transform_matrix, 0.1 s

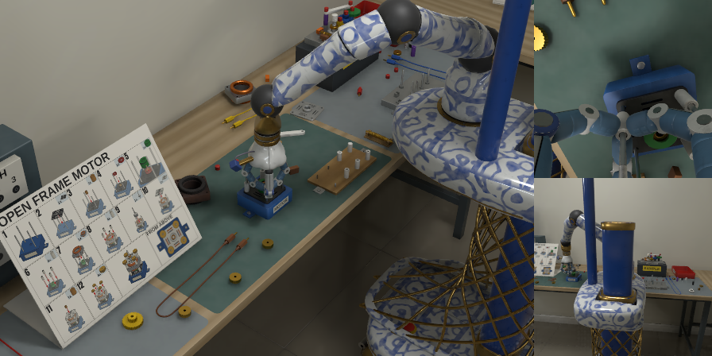R 333 471 70, 0 0 -100, 71 -71 0, 7, tips 0 -12 132, 10 6 131, -10 5 132. Base. Camera -584 1630 1257, 49 -62 -61, -78 -62 0
matrix: 0.707 0.707 0.002 0.333 0.707 -0.707 0.004 0.471 0.004 -0.001 -1.000 0.070; gripper: 0.007; thumb: 0.000 -0.012 0.132; index: 0.010 0.006 0.131; middle: -0.010 0.005 0.132
base: 0.000 0.000 0.000

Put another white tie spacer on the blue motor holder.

matrix: 0.706 0.708 0.003 0.333 0.708 -0.706 0.007 0.471 0.007 -0.002 -1.000 0.053; gripper: 0.000; thumb: 0.000 -0.005 0.127; index: 0.002 0.000 0.126; middle: -0.002 0.000 0.126
